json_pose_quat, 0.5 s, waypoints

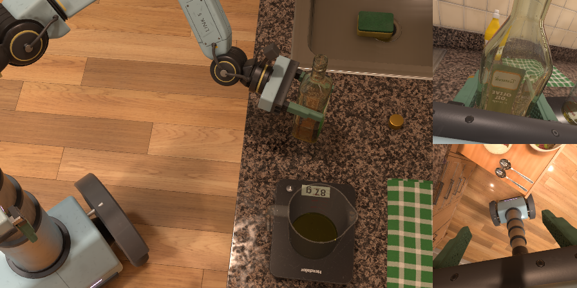R 422 3 422, 0 0 -100, 0 -100 0, 110. L 423 671 147, 86 50 -13, 50 -86 -1, 61. Camera 860 122 1314, -38 24 -89, 61 79 -5
{"right": {"position": [0.422, 0.003, 0.422], "rotation": [0.000, -1.000, 0.000, 0.000], "gripper": 0.110}, "left": {"position": [0.423, 0.671, 0.147], "rotation": [0.177, -0.727, -0.192, -0.635], "gripper": 0.061}}

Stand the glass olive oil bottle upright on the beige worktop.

{"right": {"position": [0.421, 0.003, 0.422]}, "left": {"position": [0.422, 0.671, 0.139], "gripper": 0.052}}
